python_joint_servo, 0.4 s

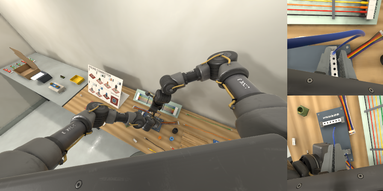R joints 83 25 -116 113 -50 -24 115, 449 -112 197, 15 23 -96, 83 -56 0, 2. L joints 53 -6 -118 75 -10 -43 93, 427 -168 65, 43 -49 -76, -75 -66 0, 20. Torso joints 922. Base. Camera 123 -11 829, 59 -8 -80, -14 -99 0
right.servo_j([1.446, 0.429, -2.020, 1.971, -0.878, -0.420, 2.001])
right.gripper.move(0.002)
left.servo_j([0.929, -0.105, -2.064, 1.312, -0.166, -0.754, 1.624])
left.gripper.move(0.020)
torso.move(0.922)
base.move(0.000, 0.000, 0.000)

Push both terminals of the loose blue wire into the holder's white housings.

right.servo_j([1.446, 0.429, -2.020, 1.970, -0.878, -0.420, 2.001])
right.gripper.move(0.000)
left.servo_j([0.972, 0.001, -2.087, 1.519, -0.187, -0.887, 1.629])
left.gripper.move(0.033)
